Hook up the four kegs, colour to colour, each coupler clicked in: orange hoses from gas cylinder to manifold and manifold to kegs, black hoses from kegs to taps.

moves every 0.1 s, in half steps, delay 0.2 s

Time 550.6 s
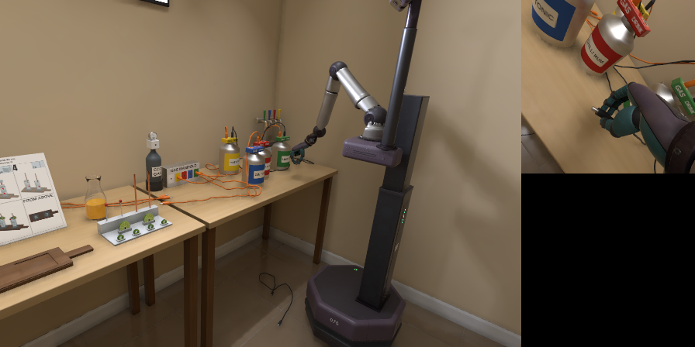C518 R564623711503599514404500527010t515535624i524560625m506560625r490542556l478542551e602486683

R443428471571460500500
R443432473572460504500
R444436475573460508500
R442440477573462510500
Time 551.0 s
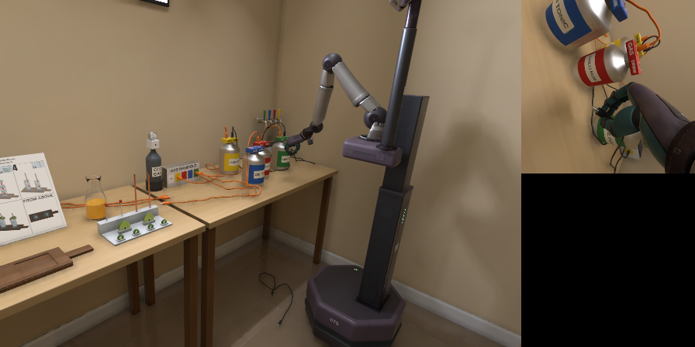C518 R554609708499586551400497504010t515535624i523560625m506560625r490542556l478542551e588480658

R441444479573462516500
R440448484571460518500
R436450488570460523500
R432452495567460527500
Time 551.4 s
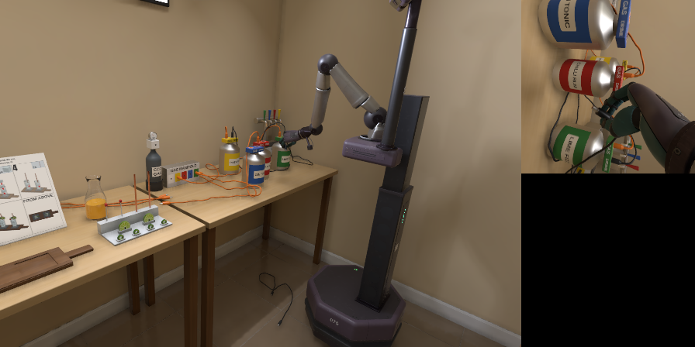C518 R543598705482559578402495481010t515535624i523560625m506560625r490542556l478542551e580484641

R424458505566460532500
R416464517560462533500
R413472532549468529500
R413480542535476523500
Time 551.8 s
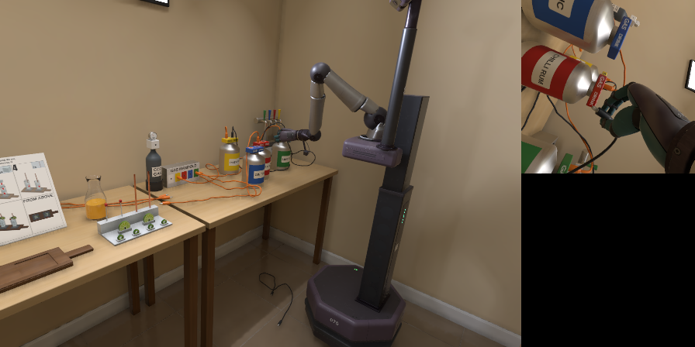C518 R531589704457523588410494458010t515535624i523560625m506560625r490542556l478542551e571495636

R425488544522484516500
R443496540
R466498525t502526489r500501500
hold
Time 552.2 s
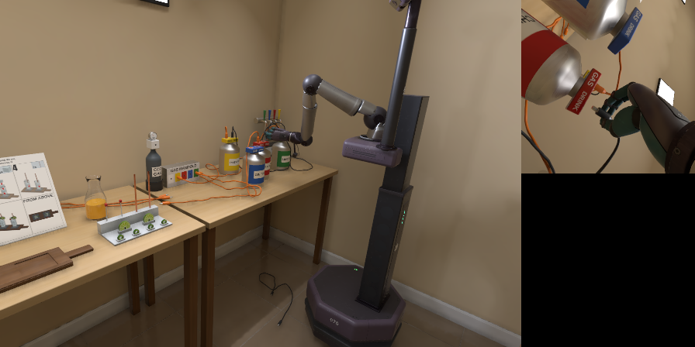C518 R516584710443496582418494443010t515535624i523560625m506560625r490542556l478542551e564508640

R497498505
hold
hold
hold
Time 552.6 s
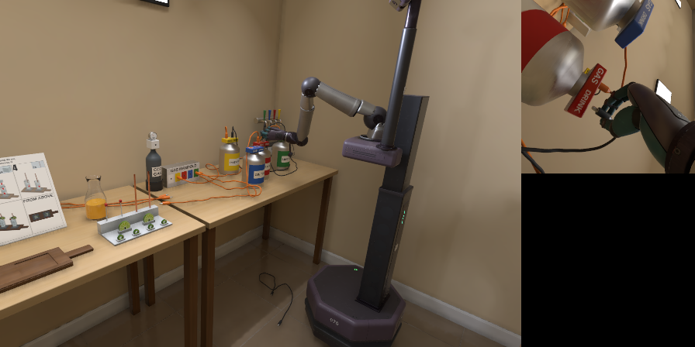C518 R511584713442494581419494442010t515535624i523560625m506560625r490543556l478542551e564510642

hold
Rt501519493i499489496m500490495
R505498503t501518494i499490497
hold
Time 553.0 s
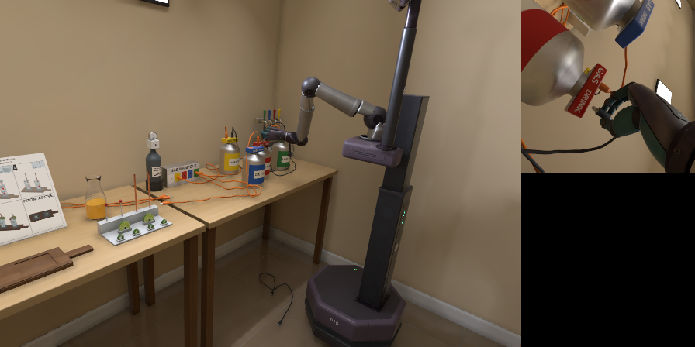C518 R511584713442494581419494442010t515535624i523560625m506560625r490543556l478542551e564510642

Rm499490496
R504500501
hold
hold
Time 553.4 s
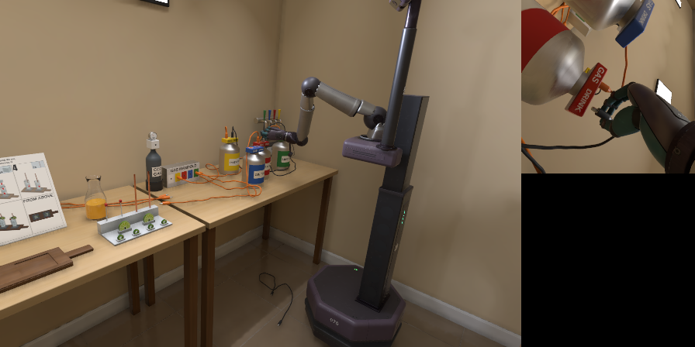C518 R512584713442494581419494442010t515534624i524559625m506560625r490543556l478542551e564510642

hold
hold
hold
hold
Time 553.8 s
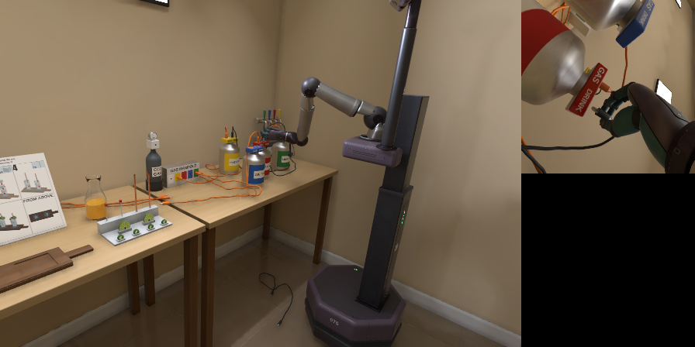C518 R512584713442494581419494442010t515534624i524559625m506560625r490543556l478542551e564511642

hold
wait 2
R502502500502500500500
R502508502504500501500
R500514502
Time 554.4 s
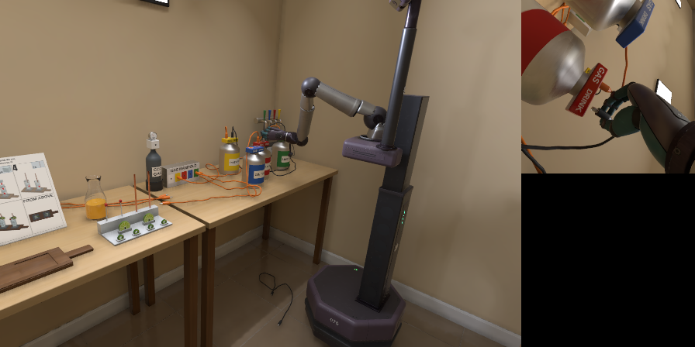C518 R512584713442494581419494442010t515534624i524559625m506560625r490543556l478542551e564511642

R500516502504500501500
R502516500
R504516499
R504514499
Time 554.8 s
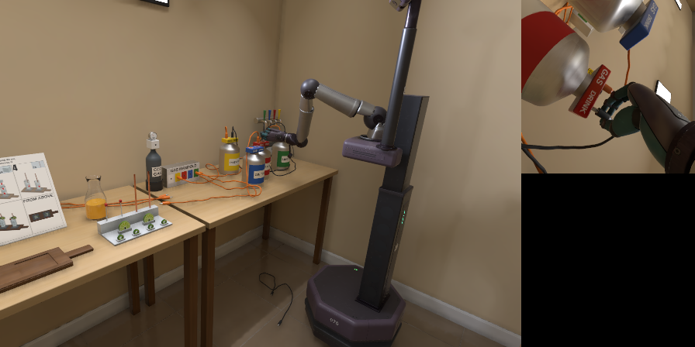C518 R511586714442492581419495442010t515534624i524559625m506560625r490543556l478542551e563513643

R502514500
hold
hold
R504502501
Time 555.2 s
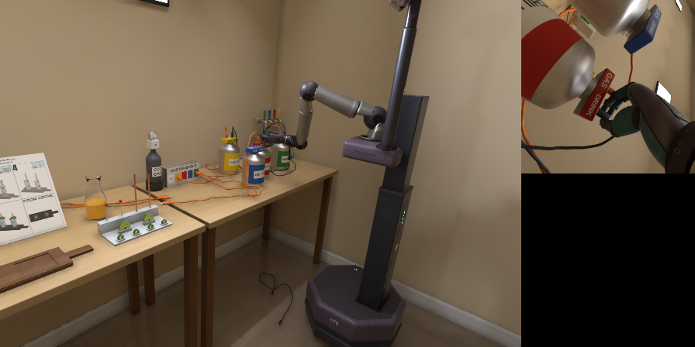C518 R511589713442492581419495441010t515534624i524559625m506560625r490543556l478542551e562515643

Rt502522491i498490496m500489494
Rt502525490i498488496m500488494
Rt503527488i498487495m500486493
Rt504529487
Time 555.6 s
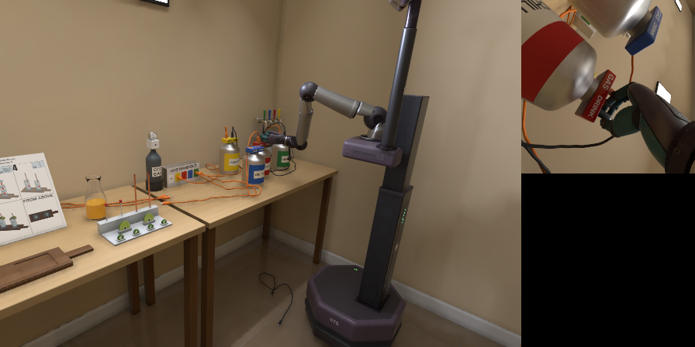C518 R511589713442491581419495441010t514534624i523559625m506560625r490543556l478542551e562516643

R504504501
R504510499
R504514499t504529487m498486493
R504516501
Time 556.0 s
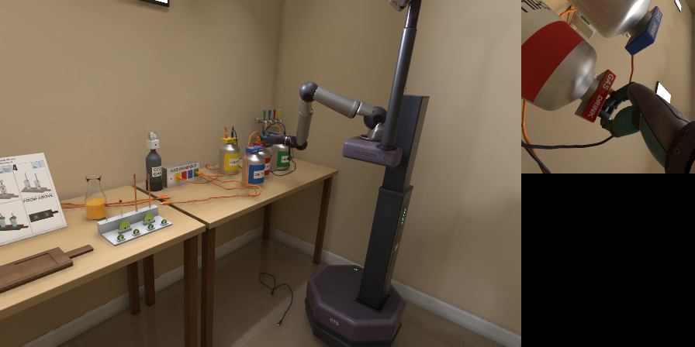C518 R511589713442491581419495441010t514535624i524559625m507560625r490543556l478542551e562516643

R504518501
R504520501
R506524501
R506526501
